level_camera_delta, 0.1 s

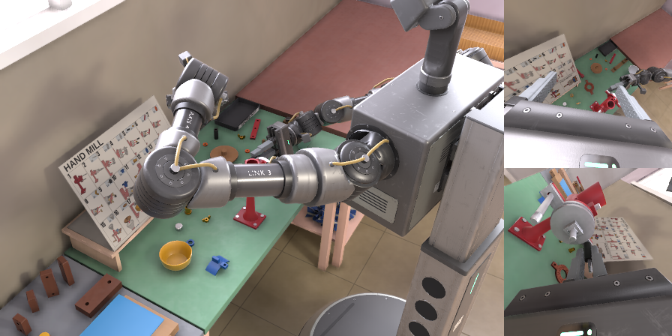R 15 1078 1303, -77 8 -63, -22 -97 14, 14. L -134 791 1162, -13 66 74, 99 0 16, 110. Base. Camera 1908, 0 65 76, 100 0 0

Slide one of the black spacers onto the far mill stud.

R500500499500500500514 L500500500 B500500500
